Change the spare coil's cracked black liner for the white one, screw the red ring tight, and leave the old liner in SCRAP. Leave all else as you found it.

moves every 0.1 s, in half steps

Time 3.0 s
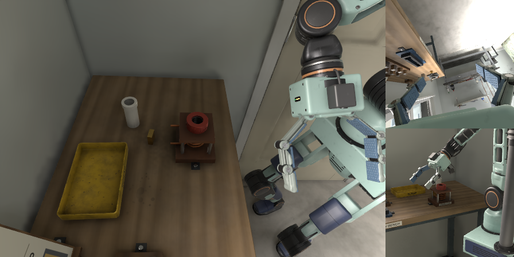C549 R566589297514563424599493513138e631501364

R500500500500500500460
R486500512506502498460
R464500532516506494460
R444502552528516488460
R434504564542528484464
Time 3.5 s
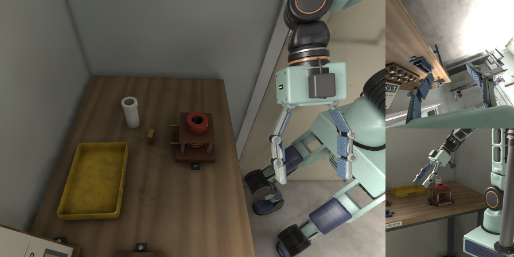C549 R557589305512574433599485502091e628501363

R430502568550538480500
R428502568554546478500
R424504570554552480500
R424506570552556484500
R424508570552560490500
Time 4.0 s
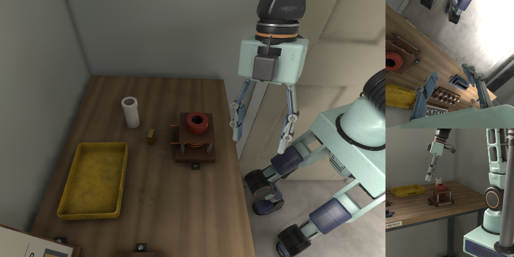C549 R537590325506596472583480448076e618503361

R426510568552560496500
R426512570544562500500
R426516570532562500500
R432518564518558500500
R438520556508552502500
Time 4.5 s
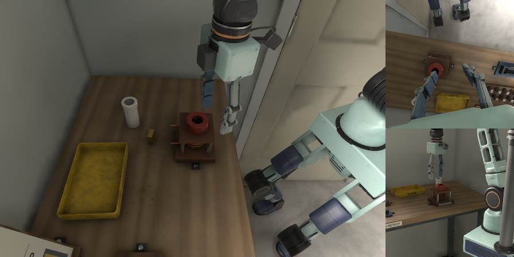C549 R517594343501600500540500408076e603507357

R452516546502538502500
R464512532500524502500
R478508520500514502500
hold
hold
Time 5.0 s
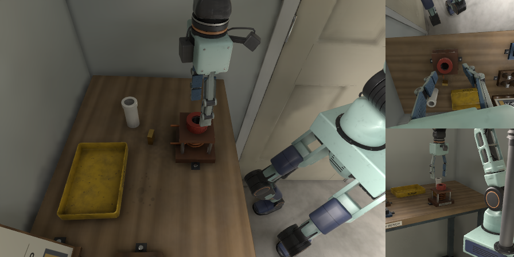C549 R510596350500600500524500403076e596510357

R500500500
hold
R498512506500506500500
R498534518502514500500
R498552522502522500500e490508474
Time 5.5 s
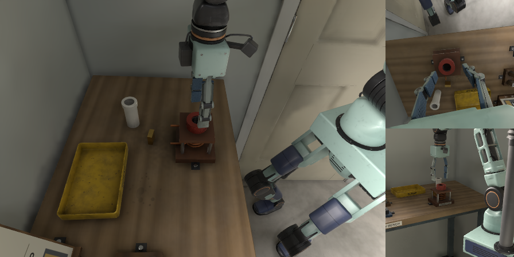C549 R510601353500600501517501401076e595510357

R498558518500526500500e488514444
R498550510502524502500e490514442
R498540506502518502500e492512458
R500524504e494508476
R500510502502502500500
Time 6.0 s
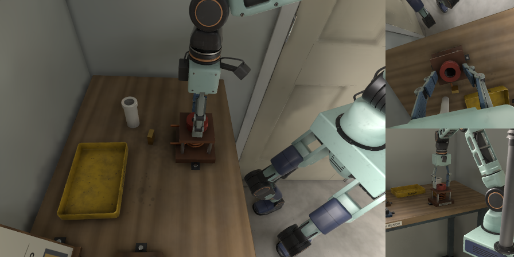C549 R510612355500600501501501400076e593514345

hold
hold
R500500500500500500470
hold
hold
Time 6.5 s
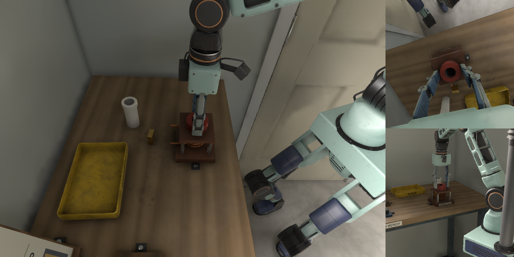C549 R510612354500600501501501400058e593514345

hold
hold
hold
R500500502500498500500
R500500502500488500500
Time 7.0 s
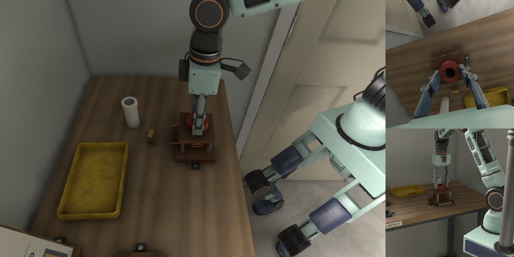C549 R510612354500600501503501400056e593514345

R500500502500474500500
R500500502500456500500
R500500502500438500500
R500500502500416498500
R500498502500398498500
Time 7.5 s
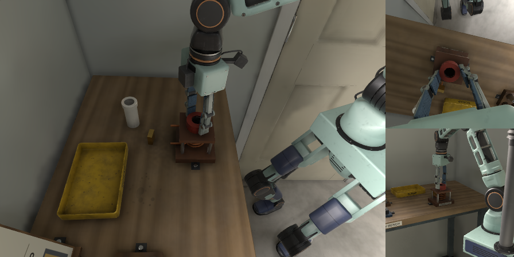C549 R510612354500600501558501418056e593513348

R502498502500392498500
R502498502500390498500
R500498502500390498500
R500498502500390498500
R500498502502390498500
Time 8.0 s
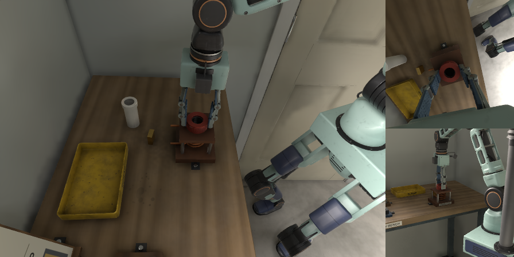C549 R510612354499600501600501508056e593512353

R500498502502388498500
R500498502502390498500
R500498502502392498500
R500498502502390498500
R498498502502390498500
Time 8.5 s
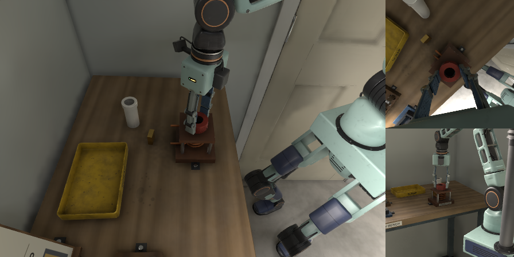C549 R510611354499600501553500585056e593511358

R498498502502390498500
R498498502504392498500
R498498502504390498500
R498498500504390500500
R500498500502392500500
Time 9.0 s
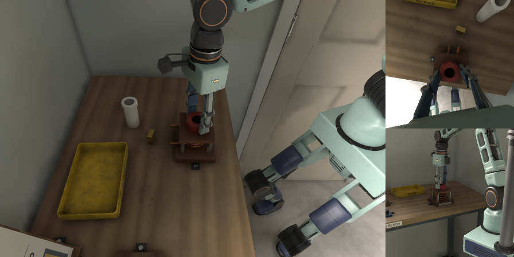C549 R510611354500600500444500583056e592512362

R500498500502392500500
R500498500502390500500
R500498500502388502500
R500498500502392502500
R500498500500392500500
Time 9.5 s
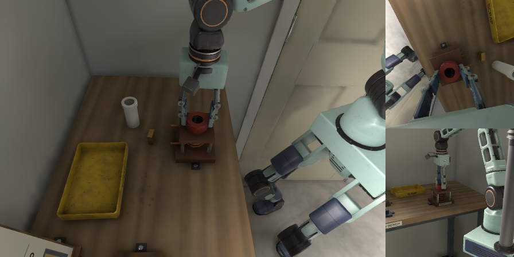C549 R510611354500600501400500494056e591512366

R500498500500392500500
R502498500500390500500
R502498500500390500500
R502498500500392500500
R502498500500390498500
